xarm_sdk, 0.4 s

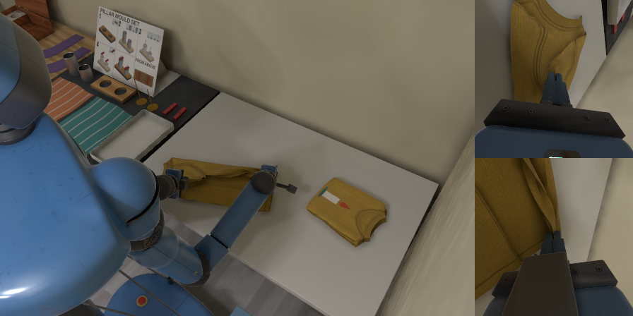R 622 -155 28, 63 31 -71, 64 31 71, 5. L 414 83 39, 63 31 -71, 64 31 71, 2. Base. Camera -83 -667 1129, 48 45 -75, 63 -77 -6
right.set_servo_cartesian([622.3, -155.3, 28.3, 135.0, -0.1, 116.1])
right.set_gripper_position(44)
left.set_servo_cartesian([413.8, 83.1, 38.8, 135.0, -0.1, 116.2])
left.set_gripper_position(22)
base.move(0.0, 0.0, 0.0)

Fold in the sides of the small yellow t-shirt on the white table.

right.set_servo_cartesian([622.5, -155.5, 30.1, 135.0, -0.1, 116.1])
right.set_gripper_position(225)
left.set_servo_cartesian([413.1, 82.9, 39.9, 135.0, -0.1, 116.2])
left.set_gripper_position(230)
